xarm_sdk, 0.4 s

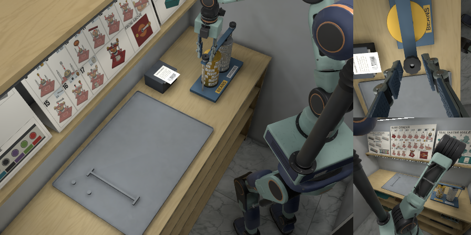R 499 226 254, 0 0 -100, -73 -68 0, 39. Base. Camera -438 731 1252, 55 -22 -81, -37 -93 0
arm.set_servo_cartesian([499.1, 226.5, 254.3, -180.0, -0.2, -46.8])
arm.set_gripper_position(239)
base.move(0.0, 0.0, 0.0)

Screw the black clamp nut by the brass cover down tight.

arm.set_servo_cartesian([498.6, 227.1, 253.8, -180.0, -0.1, 0.5])
base.move(-0.1, 0.1, 0.0)
